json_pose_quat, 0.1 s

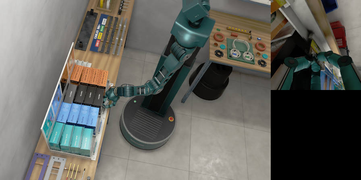R 418 -295 45, 42 -25 -87, 60 79 6, 1, tips 0 -5 152, 11 6 152, -7 4 152. Base. Camera 1152 6 1594, -52 -10 -85, -42 90 15
{"arm": {"position": [0.418, -0.295, 0.045], "rotation": [0.247, 0.316, 0.914, -0.052], "gripper": 0.001, "thumb": [0.000, -0.005, 0.152], "index": [0.011, 0.006, 0.152], "middle": [-0.007, 0.004, 0.152]}, "base": [0.000, 0.000, 0.000]}

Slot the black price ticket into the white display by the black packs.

{"arm": {"position": [0.418, -0.295, 0.046], "rotation": [0.248, 0.316, 0.914, -0.053], "thumb": [0.000, -0.006, 0.152], "index": [0.012, 0.006, 0.152], "middle": [-0.008, 0.004, 0.152]}}
